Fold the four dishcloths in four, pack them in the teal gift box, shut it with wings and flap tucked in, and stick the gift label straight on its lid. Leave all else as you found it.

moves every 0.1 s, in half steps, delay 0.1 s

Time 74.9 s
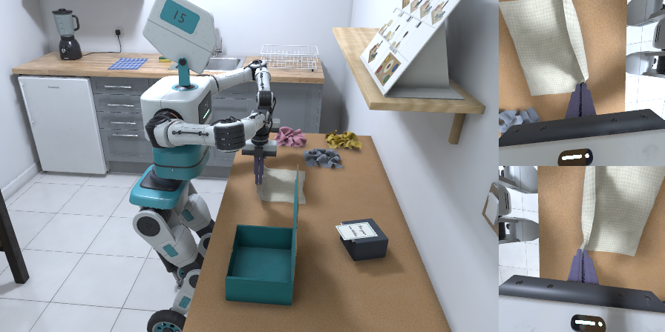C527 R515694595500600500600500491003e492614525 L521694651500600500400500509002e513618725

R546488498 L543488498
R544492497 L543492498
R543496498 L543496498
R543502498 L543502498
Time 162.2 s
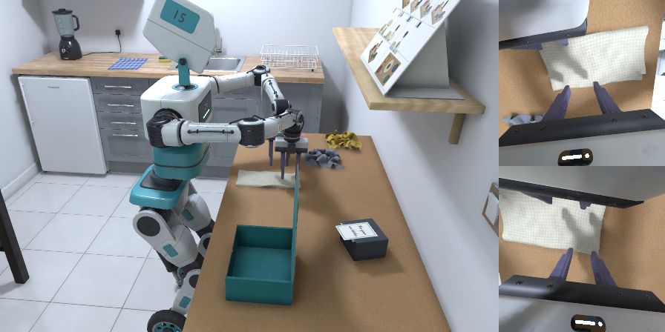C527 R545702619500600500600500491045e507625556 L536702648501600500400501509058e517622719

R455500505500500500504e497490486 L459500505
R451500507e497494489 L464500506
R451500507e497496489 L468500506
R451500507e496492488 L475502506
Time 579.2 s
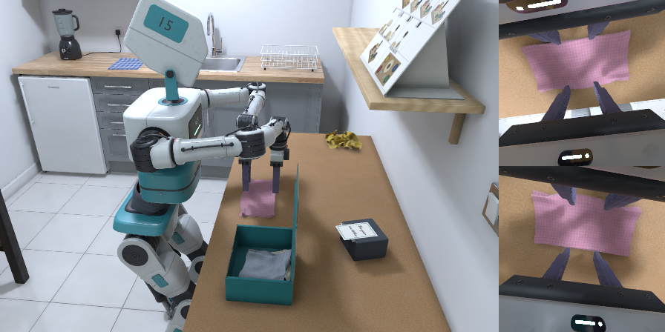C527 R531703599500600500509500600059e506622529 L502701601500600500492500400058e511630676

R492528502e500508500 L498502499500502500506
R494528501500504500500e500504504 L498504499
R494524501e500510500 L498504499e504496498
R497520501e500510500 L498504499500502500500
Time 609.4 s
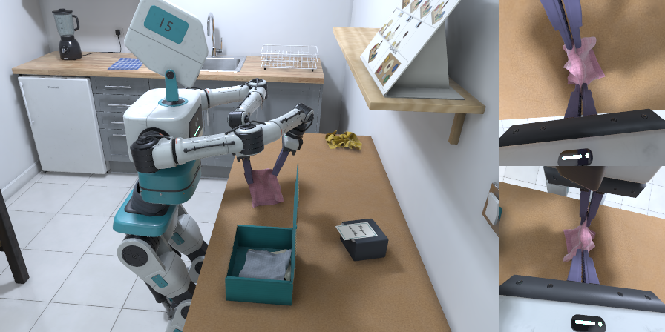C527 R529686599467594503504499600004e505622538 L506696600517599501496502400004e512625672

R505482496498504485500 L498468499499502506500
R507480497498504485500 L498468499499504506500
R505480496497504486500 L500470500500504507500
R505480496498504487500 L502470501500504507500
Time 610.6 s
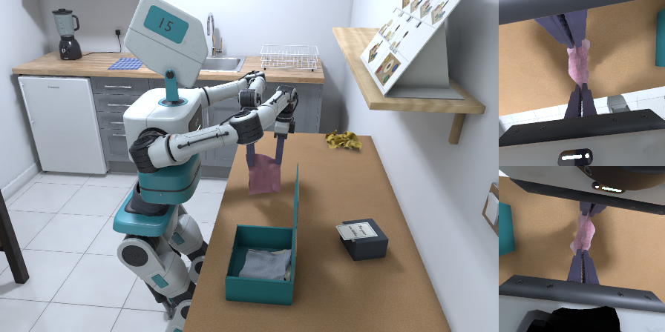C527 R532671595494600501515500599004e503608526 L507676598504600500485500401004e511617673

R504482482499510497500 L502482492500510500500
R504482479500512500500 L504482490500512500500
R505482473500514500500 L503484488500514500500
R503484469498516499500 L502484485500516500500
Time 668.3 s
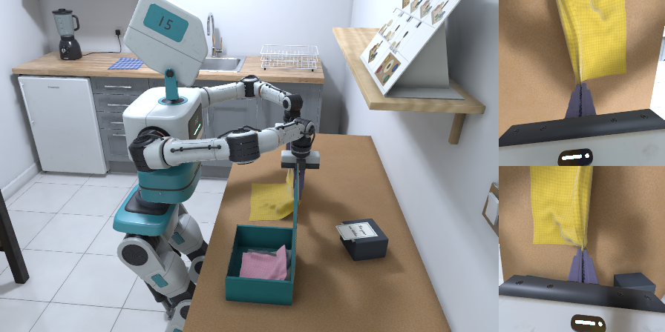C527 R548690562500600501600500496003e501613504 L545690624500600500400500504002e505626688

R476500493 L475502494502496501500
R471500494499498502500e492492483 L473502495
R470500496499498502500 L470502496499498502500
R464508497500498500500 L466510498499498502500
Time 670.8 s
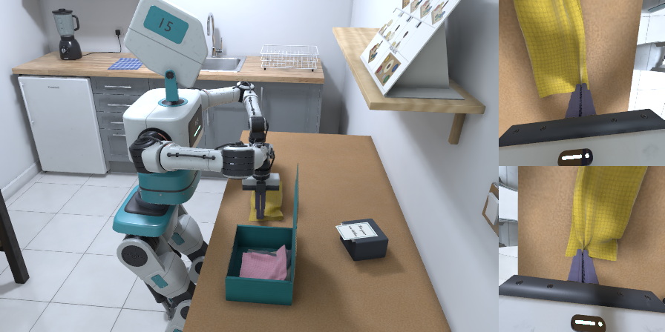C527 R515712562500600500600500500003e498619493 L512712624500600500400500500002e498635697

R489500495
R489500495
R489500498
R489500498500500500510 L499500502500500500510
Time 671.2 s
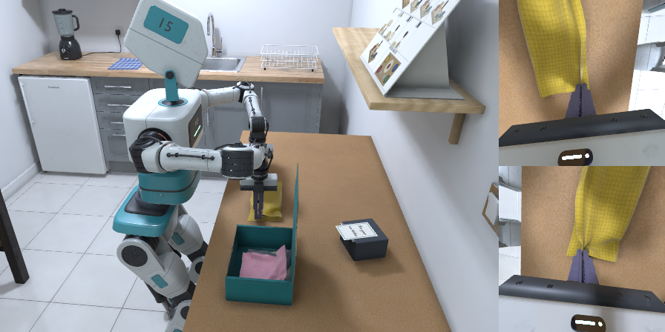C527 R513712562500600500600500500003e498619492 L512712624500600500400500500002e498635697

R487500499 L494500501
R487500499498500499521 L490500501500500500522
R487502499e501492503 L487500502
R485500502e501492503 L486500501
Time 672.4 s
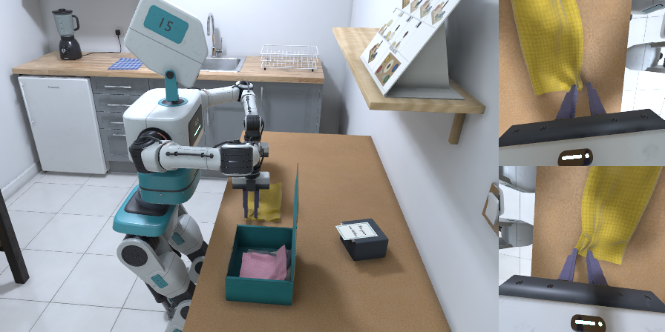C527 R507710562500600500600500500024e497616492 L508710624500600500400500500024e496635699

R498470499 L498470499
R500490500
L500500500
L500500500
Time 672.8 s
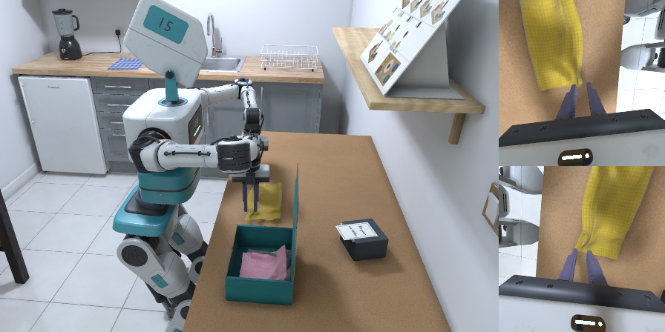C527 R507704562500600500600500500024e496613491 L507704624500600500400500500024e496632699

R499502502502500501503 L501502498
R501510510500504500500 L506510490500504500500
R502520515500508500504 L510520483502506501504
R503524514500506500500 L510524483500506500500
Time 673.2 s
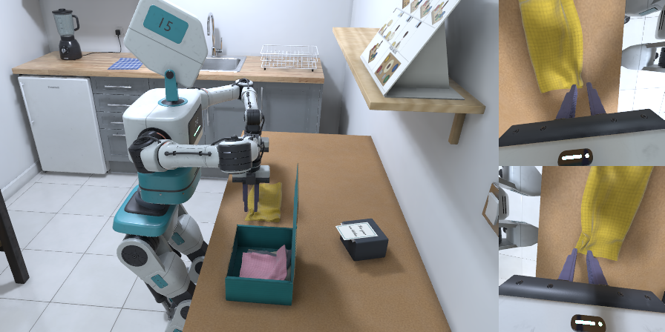C527 R507705563500600500600500498028e497614492 L508705623500600500400500502024e497633698

R502522508500504500500 L508522486500506500500
R500522504 L504520493
R501522503e504506505 L501522498
R502518501 L500520500
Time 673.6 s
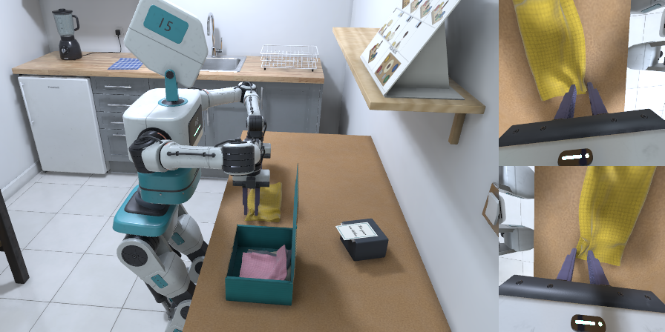C527 R507710565500600500600500495028e499617495 L510710621499600500400499505028e500635695

R501512498 L500514500
R500508500 L500506500
hold
hold
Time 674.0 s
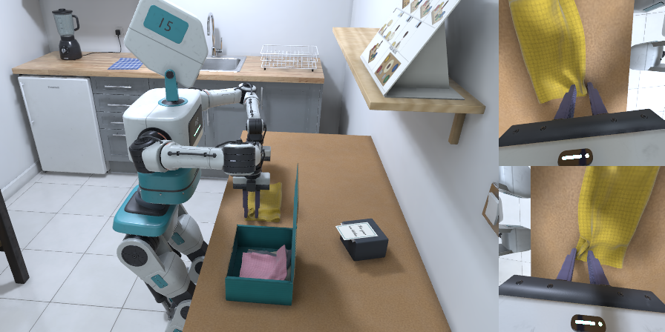C527 R507713565500600500600500495028e499618495 L510713621499600500400499505028e500637695

R500500500500500500495 L500500500500500500494
hold
hold
hold
hold
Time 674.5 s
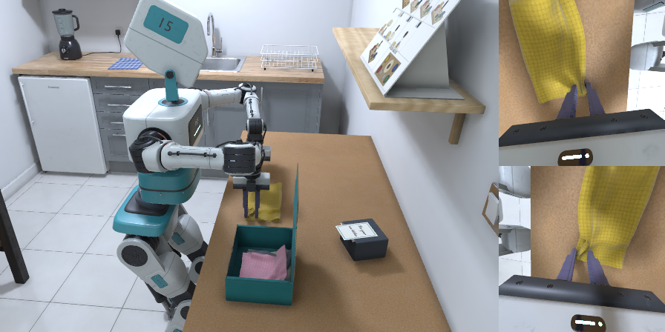C527 R507713565500600500600500495023e499618495 L510713621499600500400499505022e500637695

hold
R500500500500500500494 L500500500500500500495
hold
hold
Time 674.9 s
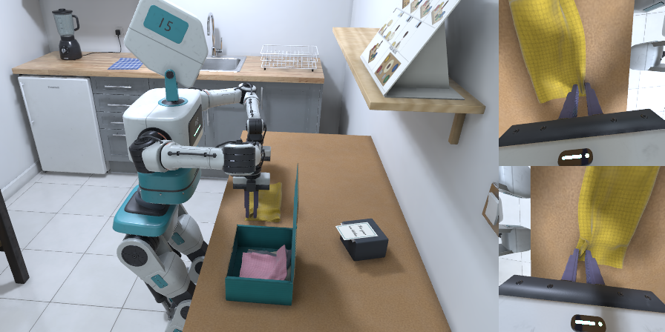C527 R507713565500600500600500495017e499618495 L510713621499600500400499505017e500637695

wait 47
R500500500500500500495 L500500500500500500494
hold
hold
hold
hold
hold
hold
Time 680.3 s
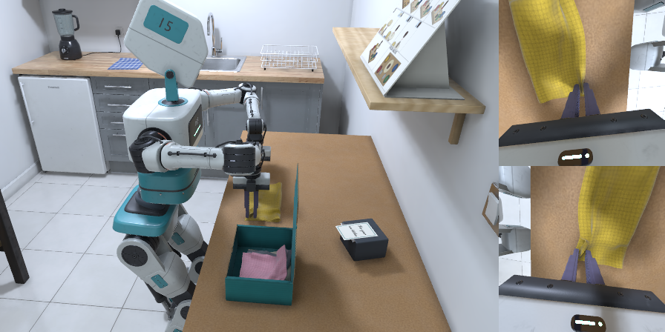C527 R507713565500600500600500495017e499618495 L510713621499600500400499505011e500637695

hold
R500500500500500500496 L500500500500500500497
L500500500500500500504
hold
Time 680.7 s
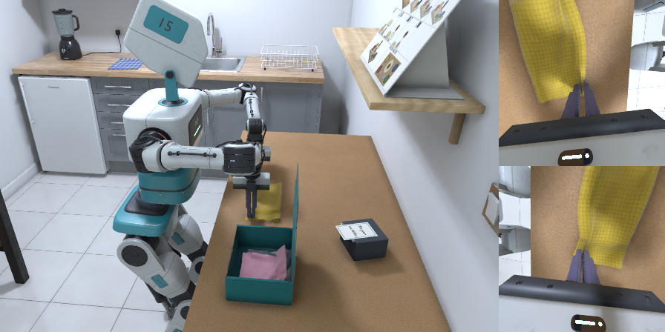C527 R507713565500600500600500495006e499618495 L510713621499600500400499505011e500637695

hold
R500500500500500500495 L500500500500500500495
hold
hold
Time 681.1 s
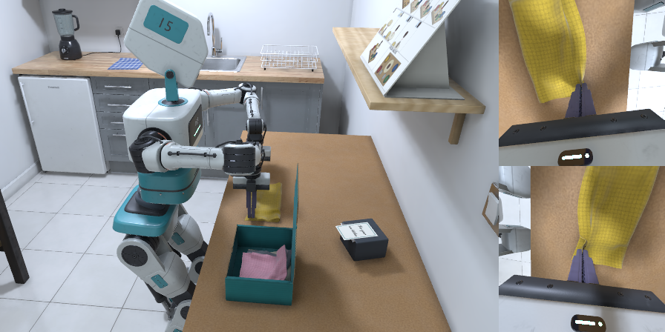C527 R507713565500600500600500495003e499618495 L510713621499600500400499505003e500637695

R500498500
L500498500
R498498499 L501498503
R498500496
R497500493 L501500506
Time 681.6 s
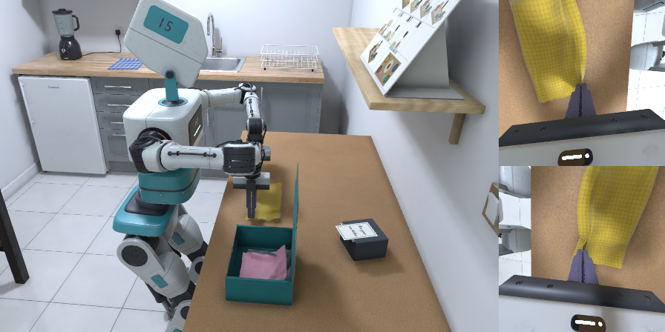C527 R507712565500600500600500495003e499618495 L510712621499600500400499505003e500636695

R496500491 L502500508
R496498491 L501500510
R495500492 L500500507
R494500494 L501500506e498492503
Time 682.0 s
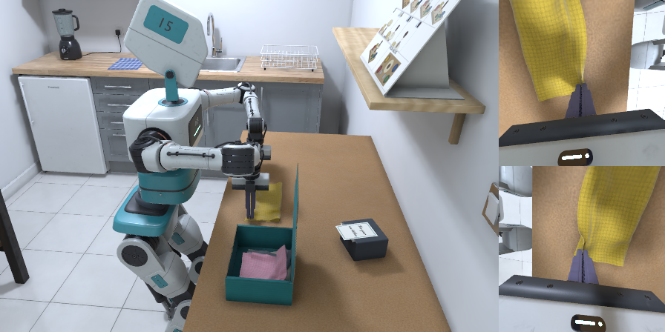C527 R506712563500600500600500495003e498618493 L510712623499600500400499505003e499636696

R493500496500500500510 L500500504500500500510
R492500498500500500508 L495500504500500500509
R489500498500500500519 L489500503500500500520
R488500500 L489500503
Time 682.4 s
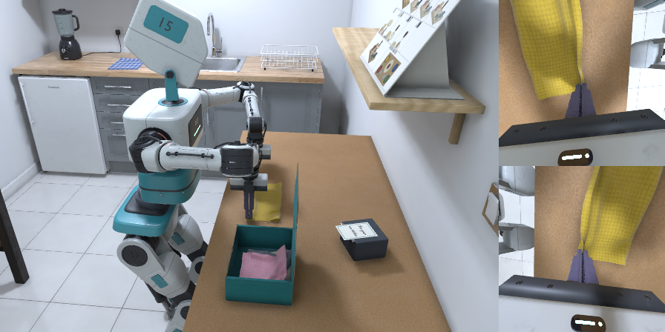C527 R505712562500600500600500495003e498618492 L510712623500600500400500505003e498635697

R490498501500502500511 L490498501
R492492502 L493492500
R494482501500500500508 L496482500
R498468499 L498468499
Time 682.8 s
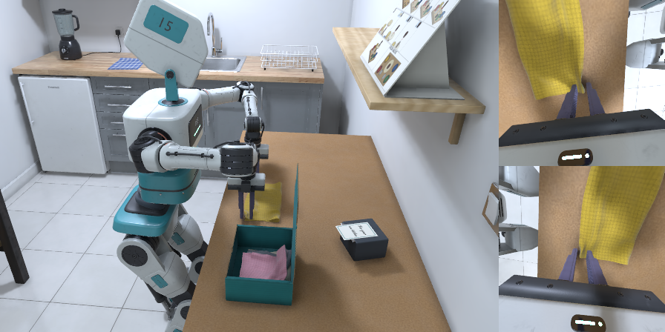C527 R503712562500600500600500494023e497617492 L508712624500600500400500505023e497635698

R500460500 L500460500
R500474500 L500472500
hold
R500500500
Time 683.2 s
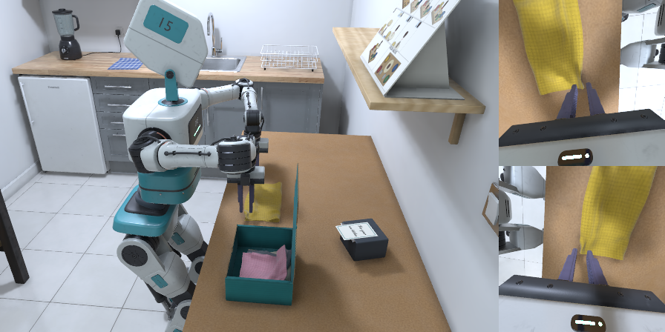C527 R502705562500600500600500495024e496614491 L507705624500600500400500505023e497632698

hold
R502500501500498500508 L498500499500500500510
R511496502500496500500 L498496496500496500500
R520492505500494500516 L494494494500492500517
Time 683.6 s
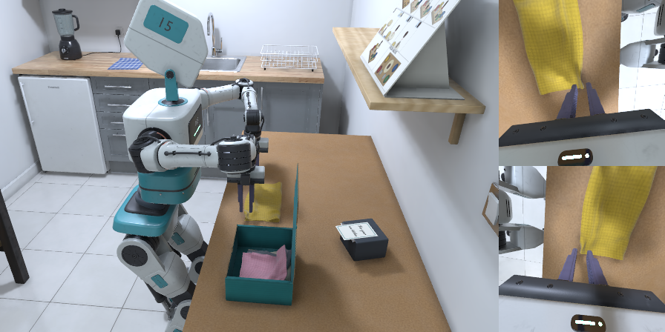C527 R503705562500600500600500495024e496614491 L507705624500600500400500505023e497632698

R530490509500486500500e504494512 L490490489500486500500
R535490512500478500524e506492518 L488490488500480500509
R540490515500474500500 L488488485500474500500
R541488518500472500508 L487488483500472500508
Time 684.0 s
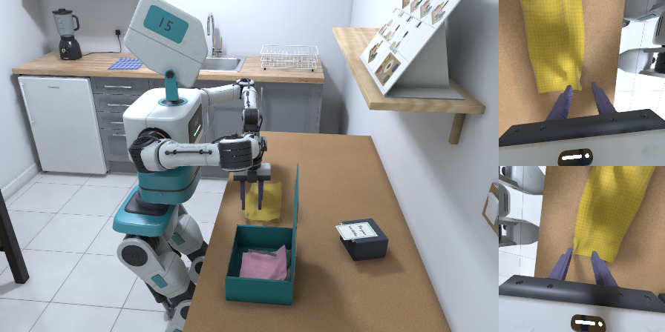C527 R508703564500600500600500506048e497613493 L505703622500600500400500495049e499632696

R541486521500470500500 L489488479500470500500
R540488522500468500508 L490488478500468500508
R539488524501466498500 L493488477500466500500
R538488523501466498500 L494488475500466500500e516488474
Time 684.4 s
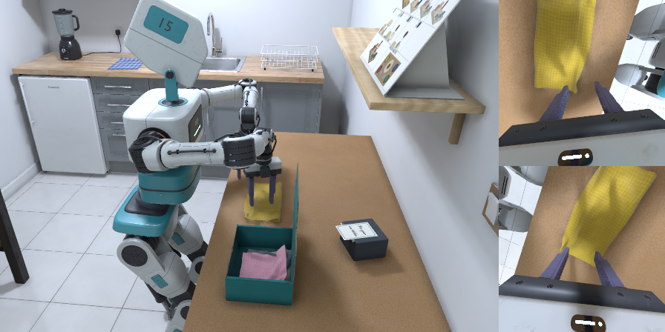C527 R517700569499600500596501528064e499614498 L503700617500600500404500472064e502631692

R535490524500466500500 L495490474500466500500e517486475
R531492526500466500500 L498492473500466500500
R528496524501468498500 L499494476499468502500
R524498522501470498500e507498523 L500496477499470502500
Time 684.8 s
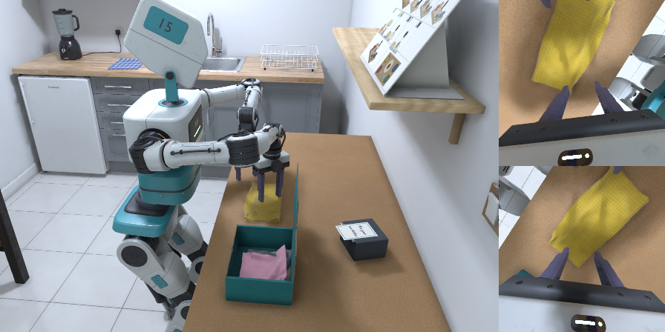C527 R525698574499600500585501552064e502615504 L502698612500600500414500448064e506629686

R520500521500470500500e508500526 L500500477500470500500
R518500520500470500500 L499504478500470500500
R518504520501470498500 L500506477500470500500
R517504522501470498500 L503504476498468499500
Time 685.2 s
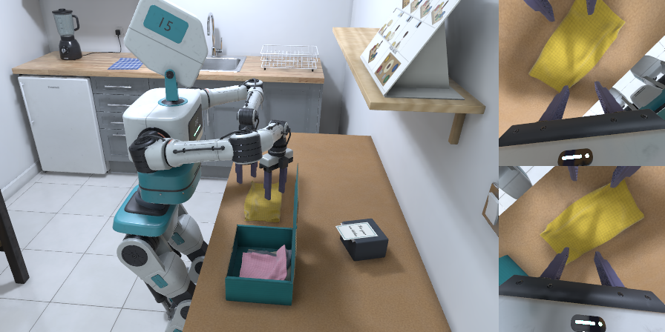C527 R529698579499600500571501570064e503616510 L502698607500600500429500430064e509628681

R514506523500468500500 L505506477498468499500
R512508522500466500500 L505508477500468500500
R511510521501466498500 L506508478500466500500
R508510521501468498500 L506508478500468500500
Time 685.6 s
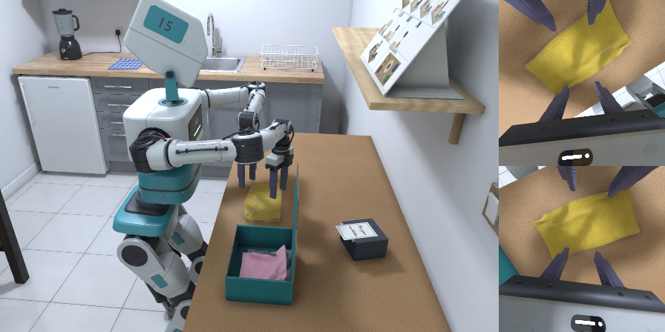C527 R533699583499600500552500586064e505619515 L503699602500600500448500415064e511629676

R506508520500470500500 L508510479500470500500
R506508518500470500500e502502520 L510510480500470500500
R505510515501472498500 L509508482498472499500
R503508514501476498500 L507508485498476499500
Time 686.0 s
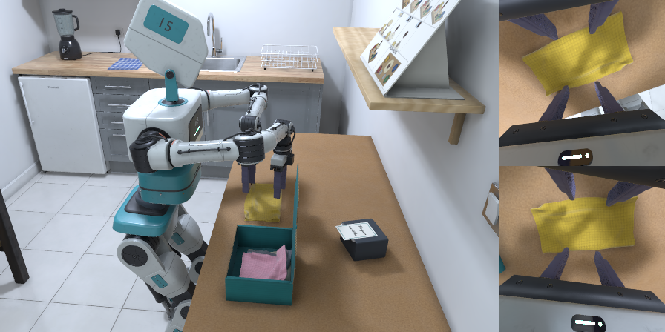C527 R534701588499600500530500595064e506621520 L505701597500600501470500405064e513631671

R502508513500480500500 L507508488500478500500
R501508510500482500500 L509508489500482500500
R500506507500486500500 L507506493500486500500
R500504504500490500500 L503504495500490500500
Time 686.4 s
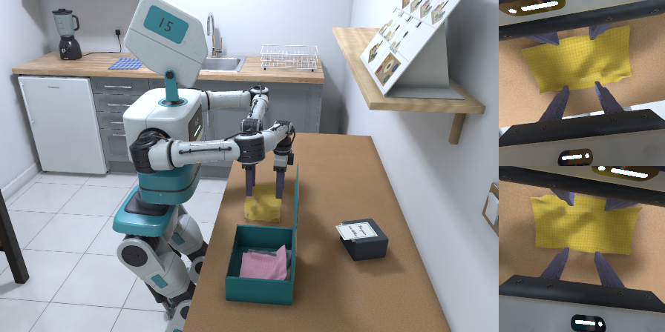C527 R535703590500600500513500599064e506623522 L506703594500600500487500401064e514632669

hold
hold
hold
R499512502 L501512498
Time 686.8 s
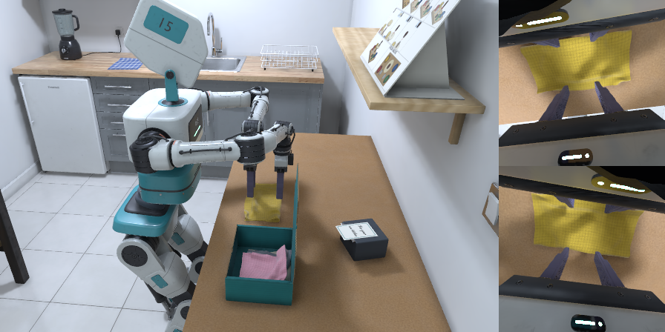C527 R535704591500600500509500600064e506623523 L507704593500600500491500400064e514632668

R499524502 L503524499
R497530501 L503530499
R497530501 L503530499
R497526501 L500524500
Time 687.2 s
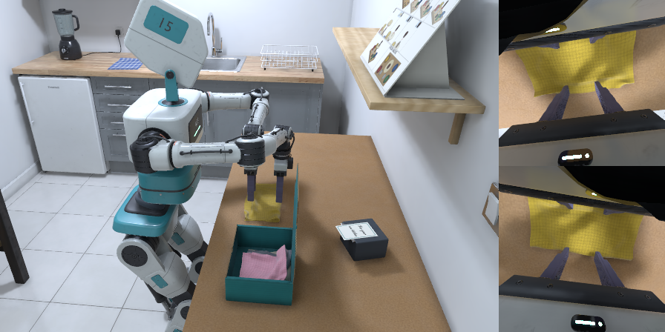C527 R534709591500600500509500600064e506626523 L507709593500600500491500400064e514635668

R499520502 L500518500
R500514500 L500516500
R500512500 L500514500
R500510500 L500510500
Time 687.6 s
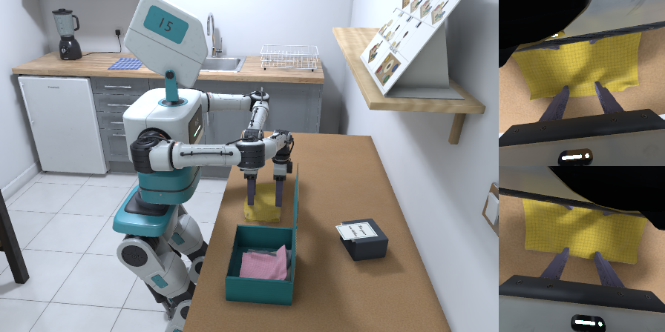C527 R534713591500600500509500600064e506628524 L507713593500600500491500400064e514637668

R500508500 L500506500
L500504500
hold
R500504500500500500497 L500504500500500500496
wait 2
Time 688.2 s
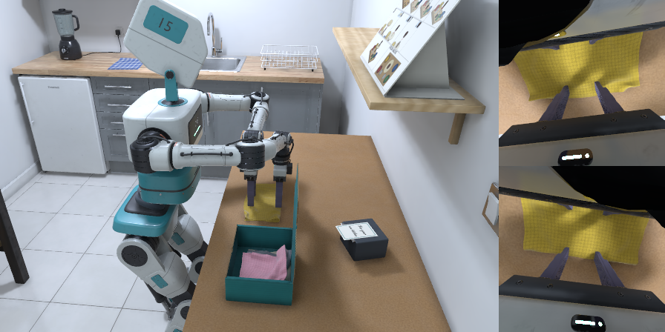C527 R534714591500600500509500600064e506629524 L507714593500600500491500400065e514638668

hold
R500504500500500500497
hold
R500504500500500500497 L500504500500500500496
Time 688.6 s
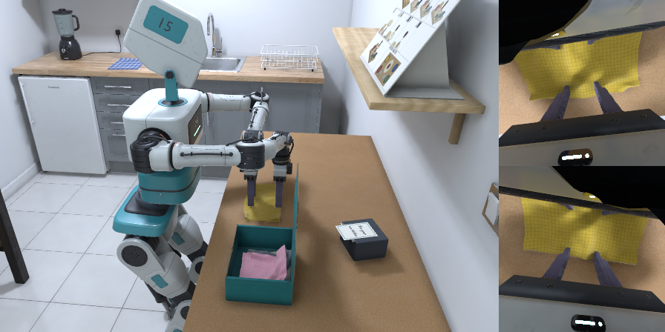C527 R534714592500600500509500600059e506629524 L507714593500600500491500400061e514638668

hold
hold
R498504499500500500497 L500504500499500502496
hold
